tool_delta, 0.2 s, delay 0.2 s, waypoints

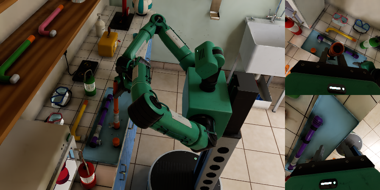R -65 1025 1115, -1 100 -1, 77 2 63, 59. L -94 860 913, -59 80 -10, -17 0 98, 31. Camera 2022, 3 69 73, 100 -5 0

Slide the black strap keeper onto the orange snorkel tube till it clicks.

R500500500500500500500 L499500501502499500490
